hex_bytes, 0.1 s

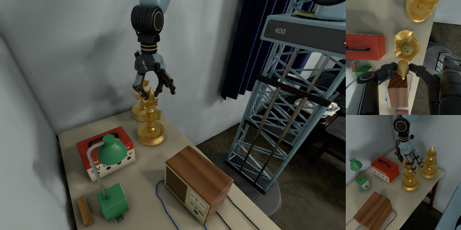R -80 365 625, 0 100 -1, 80 1 60, 25, tips 0 -26 175, 30 108 170, 0 22 178, -30 95 176. Camera 1415, 2 61 80, 100 -4 0

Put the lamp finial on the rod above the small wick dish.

80A8067FF800800800EE8800800800800800800800800800800800800
